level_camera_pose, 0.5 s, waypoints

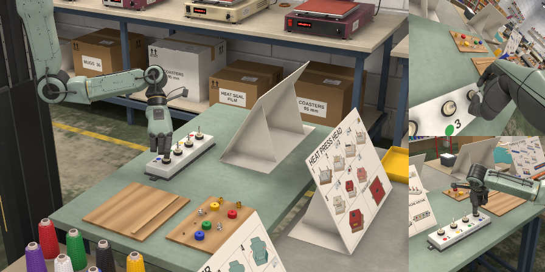R -144 920 1766, 0 100 0, 9 0 -100, 13, tips 22 33 129, 23 79 131, 7 52 89, -13 48 80. Base. Camera 988, -1 43 90, 100 2 0
R464730692500600500509500400013t500500500i500500500m500500500r500500500 B500500500

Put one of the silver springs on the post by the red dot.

R464716692500600500509500400014r500500499
